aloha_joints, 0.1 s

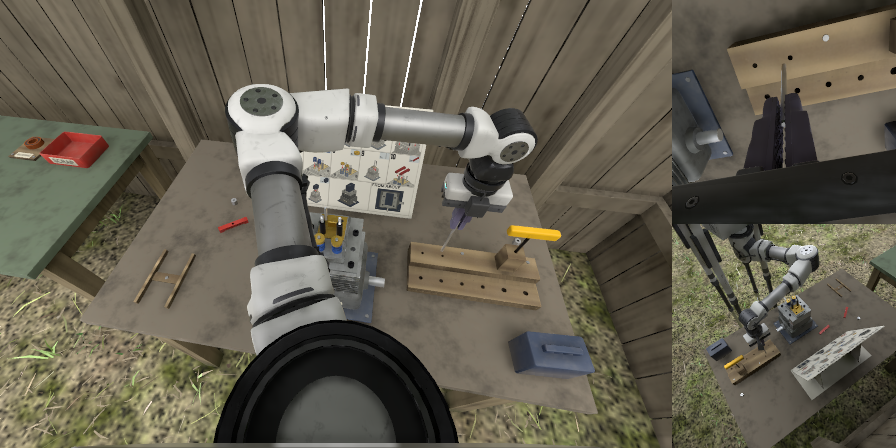R joints -21 99 93 113 83 83 98, 615 -262 187, 0 0 -100, -15 -99 0, 5. Torso joints 664. Base. Head 0 54. Camera 243 0 696, 59 0 -81, 0 -100 0
[-0.373, 1.726, 1.632, 1.969, 1.453, 1.455, 1.712, 0.04, 0.664, 0.000, 0.000, 0.000, 0.000, 0.944]

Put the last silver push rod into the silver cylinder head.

[-0.498, 1.774, 1.549, 2.039, 1.379, 1.499, 1.760, 0.04, 0.664, 0.000, 0.000, 0.000, 0.000, 0.944]
